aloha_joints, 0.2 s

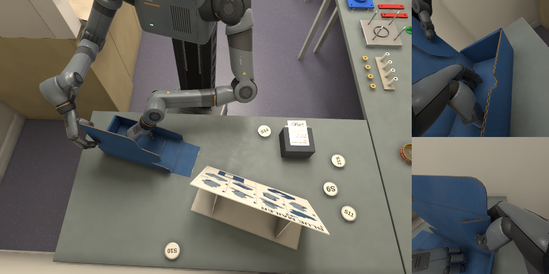R joints 12 33 -10 114 55 -68 37, 570 -151 164, -10 64 -76, 100 8 -5, 5, tips 16 40 120, 25 61 122, 6 63 122, -14 64 121. L joints 27 27 -62 105 18 -57 22, 486 -54 18, 9 4 -100, -64 77 -3, 83, tips 15 5 123, 28 -95 125, 6 -94 124, -17 -95 121. Torso joints 652. Base. Camera 813 361 1020, -39 -13 -91, -30 95 -1
[0.473, 0.477, -1.079, 1.831, 0.310, -0.995, 0.390, 0.86, 0.015, 0.005, 0.123, 0.028, -0.095, 0.125, 0.006, -0.094, 0.124, -0.017, -0.095, 0.121, 0.204, 0.571, -0.173, 1.984, 0.966, -1.181, 0.646, 0.05, 0.016, 0.040, 0.120, 0.025, 0.061, 0.122, 0.006, 0.063, 0.122, -0.014, 0.064, 0.121, 0.652, 0.000, 0.000, 0.000]

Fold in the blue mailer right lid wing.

[0.459, 0.478, -1.088, 1.804, 0.299, -0.962, 0.387, 0.70, 0.017, 0.001, 0.124, 0.028, -0.094, 0.125, 0.006, -0.095, 0.124, -0.017, -0.095, 0.121, 0.228, 0.563, -0.186, 1.965, 0.962, -1.179, 0.651, 0.00, 0.018, 0.049, 0.118, 0.024, 0.053, 0.121, 0.006, 0.061, 0.122, -0.014, 0.061, 0.121, 0.651, 0.000, 0.000, 0.000]
